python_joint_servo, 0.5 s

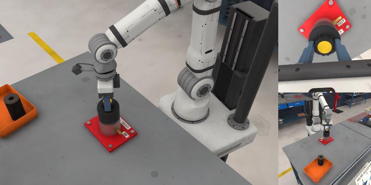R joints 2 -3 121 -1 62 -160, 423 -16 152, 0 -1 -100, -38 -93 1, 45. Torso joints 386. Base. Camera 641 642 846, -33 -65 -69, -89 46 0
arm.servo_j([0.039, -0.048, 2.110, -0.010, 1.075, -2.788])
arm.gripper.move(0.045)
torso.move(0.386)
base.move(0.000, 0.000, 0.000)

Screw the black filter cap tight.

arm.servo_j([0.040, -0.049, 2.113, -0.007, 1.071, -1.691])
arm.gripper.move(0.035)
